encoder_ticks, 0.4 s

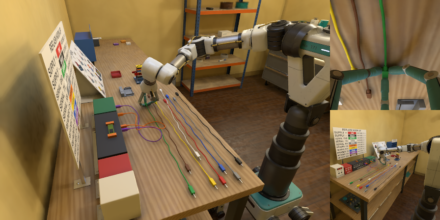R joints 73 50 -81 95 54 -105 74, 614 -439 16, 0 -50 -87, 86 -44 25, 14, tips 0 -12 200, 12 7 200, -12 7 200. Torso joints 316. Base. Camera 836 505 567, -28 -80 -53, -94 33 0
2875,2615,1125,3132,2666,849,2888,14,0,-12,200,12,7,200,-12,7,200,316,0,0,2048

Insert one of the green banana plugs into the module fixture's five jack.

2879,2617,1128,3136,2670,843,2887,0,0,-5,197,3,1,196,-2,2,196,316,0,0,2048
